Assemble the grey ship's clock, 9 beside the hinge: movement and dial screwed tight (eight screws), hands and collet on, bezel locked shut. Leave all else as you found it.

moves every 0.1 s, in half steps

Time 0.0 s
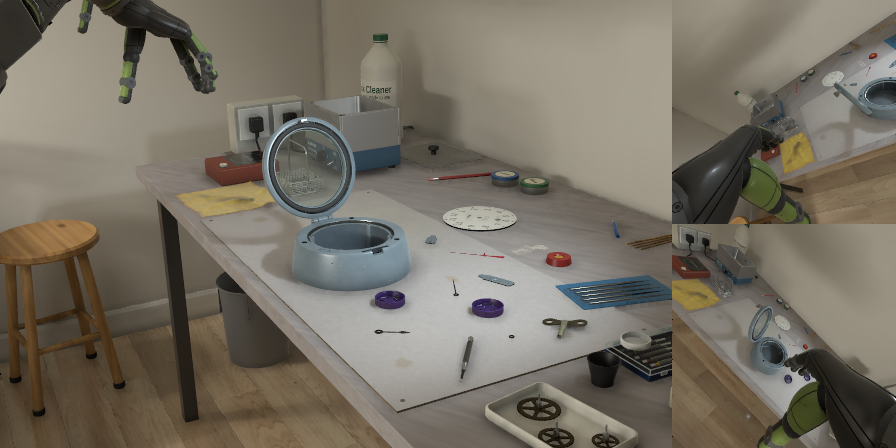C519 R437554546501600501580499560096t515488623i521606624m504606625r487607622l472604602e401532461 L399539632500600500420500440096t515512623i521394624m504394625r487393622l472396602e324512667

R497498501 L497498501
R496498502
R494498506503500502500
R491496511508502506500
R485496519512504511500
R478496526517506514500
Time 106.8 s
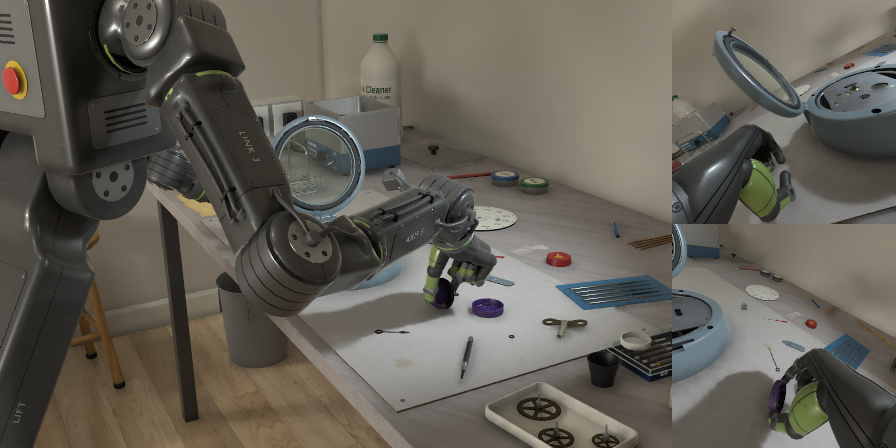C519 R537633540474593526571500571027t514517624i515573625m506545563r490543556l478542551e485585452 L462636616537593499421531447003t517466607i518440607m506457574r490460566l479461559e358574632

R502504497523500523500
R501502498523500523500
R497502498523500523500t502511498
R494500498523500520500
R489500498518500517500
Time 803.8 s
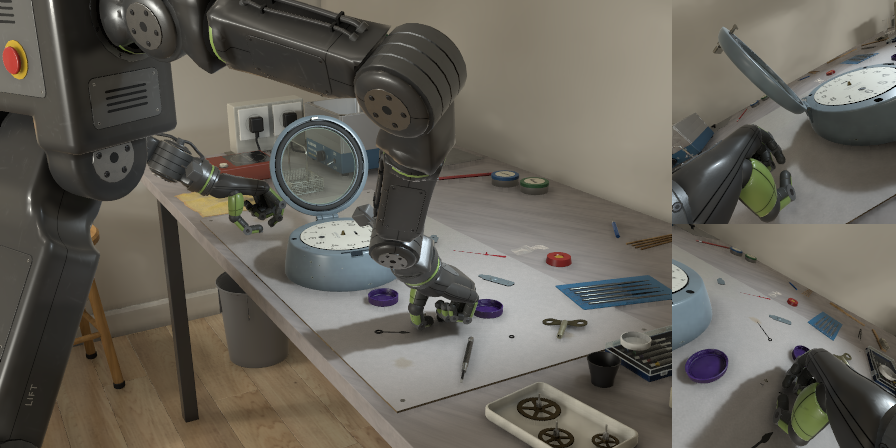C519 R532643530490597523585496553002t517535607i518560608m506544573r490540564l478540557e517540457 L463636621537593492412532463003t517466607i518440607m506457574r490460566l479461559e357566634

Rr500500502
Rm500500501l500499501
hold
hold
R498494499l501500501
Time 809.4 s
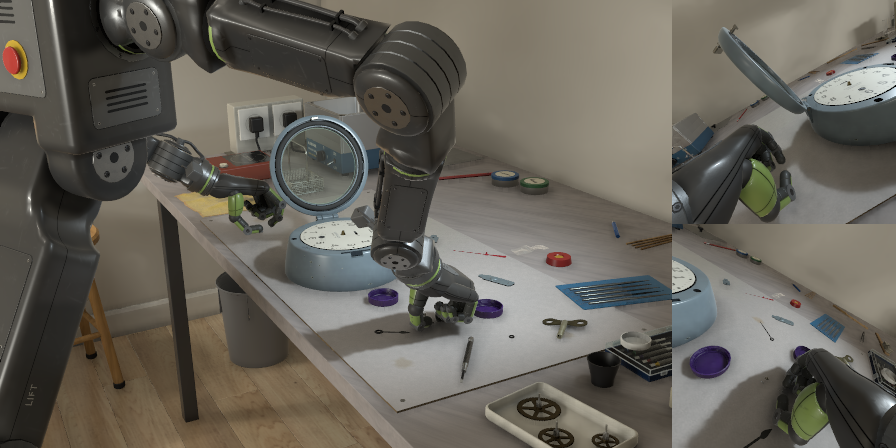C519 R532643529490597523583496556002t517534607i518560608m506544574r490540566l479540560e517539456 L463636621537593492412532463003t517466607i518440607m506457574r490460566l479461559e357566634

hold
hold
hold
hold
R499498502
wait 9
R497500501
hold
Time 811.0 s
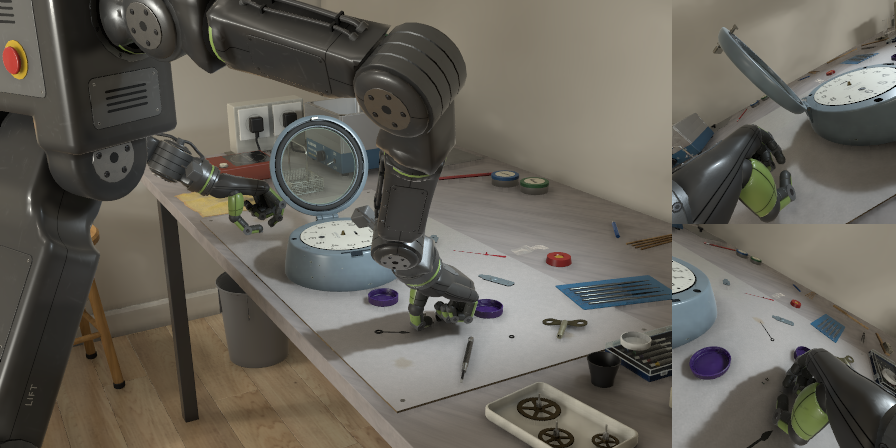C519 R532643530490597523583496556002t517535606i518560608m506544574r490540566l479540560e517540456 L463636621537593492412532463003t517466607i518440607m506457574r490460566l479461559e357566634

hold
R498498499t500504500i500495500
hold
Ri500495500
Rt500502500i501495500
hold
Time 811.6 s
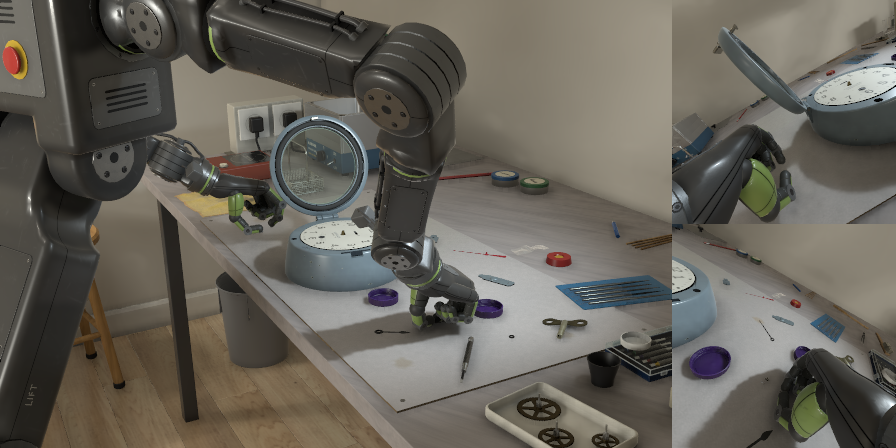C519 R532643530490597523583496556000t517539606i519553608m506544574r490540566l479540560e517540456 L463636621537593492412532463003t517466607i518440607m506457574r490460566l479461559e357566634

Rt500503500
Rt500504500
Rt500502500
R498500499t500500499i500498499m500500499r500500499l500500499
Ri500497498m500500498
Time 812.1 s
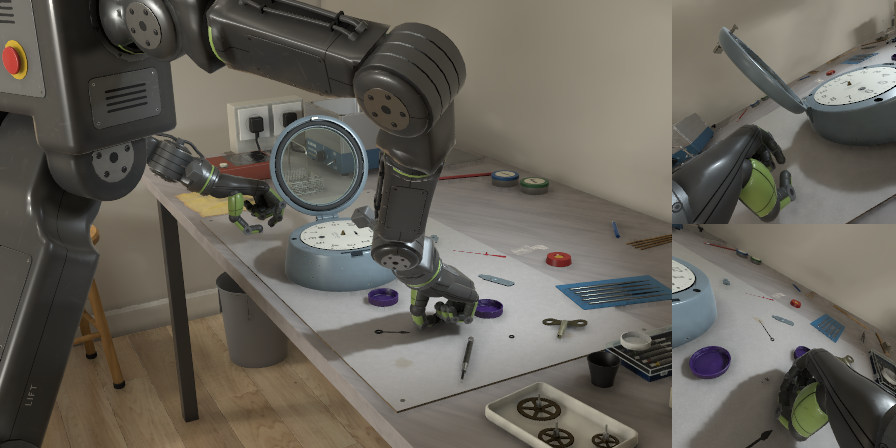C519 R532643530490597523583496556000t518540606i519553609m506544574r490540565l479540559e517540456 L463636621537593492412531463003t517466607i518440607m506457574r490460566l479461559e357566634

Rr500500498l500500498
Rm500500498
hold
hold
R497494501
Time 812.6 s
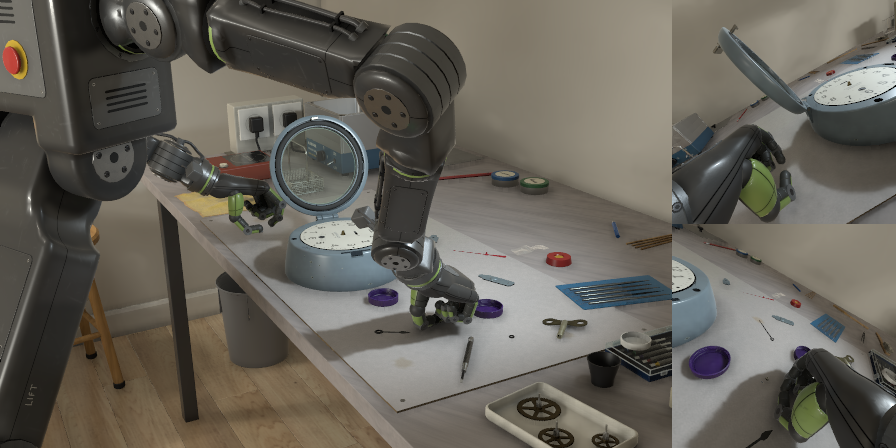C519 R532643530490597523583496556000t517539606i519552608m506544571r490540564l479540557e517540456 L463636621537593492412532463003t517466607i518440607m506457574r490460566l479461559e357566634

R497490501
R497488501
R497488501500500500500
hold
hold
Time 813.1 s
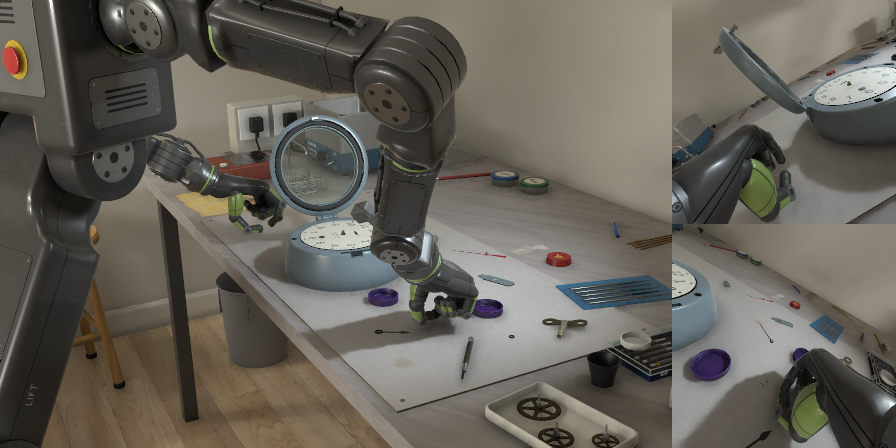C519 R532641530490597522583496556000t517539606i519552608m506544571r490540564l479540557e517538456 L463636621537593492412532463003t517466607i518440607m506457574r490460566l479461559e357566634

hold
Rt501503499i501497499m500500499r500501499l500500499
Rm500500498r500501498l500500498
Rm500500498r500501498
Rt500503499i500497498m500500498r500500498
hold
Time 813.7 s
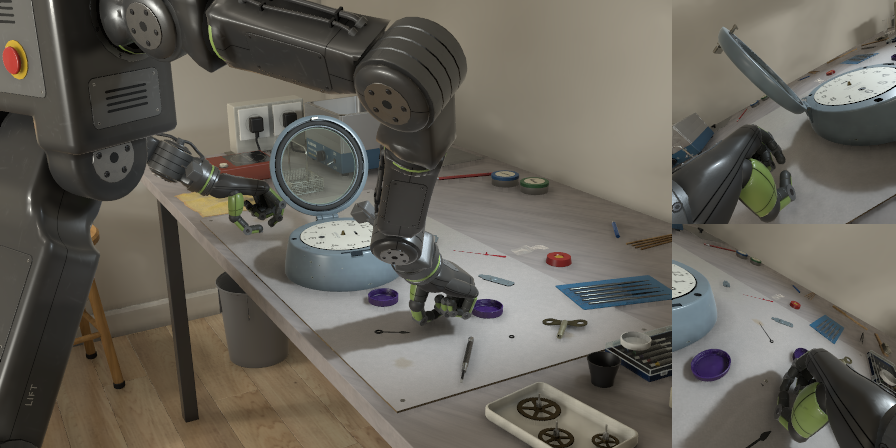C519 R532641530490597523583496556000t518539606i520552608m506544569r490541562l478540556e517538456 L463636621537593492412532463003t517466607i518440607m506457574r490460566l479461559e357566634

hold
R497480505499496497500
R492464512498488496500
R487462523496478492500
R482470531493470488500
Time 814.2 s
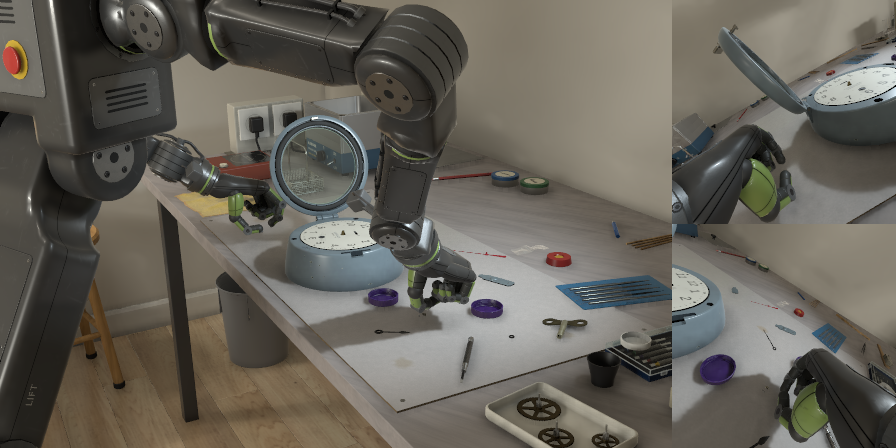C519 R530636532491598520578495563000t517539607i519551608m506544568r490541561l478540555e517535455 L463636621537593492412532463003t517466607i518440607m506457574r490460566l479461559e357566634

R481472535493466488500
R480474537493466488500
R479474534493466488500
R477474535493466488500
R479474534494466487500
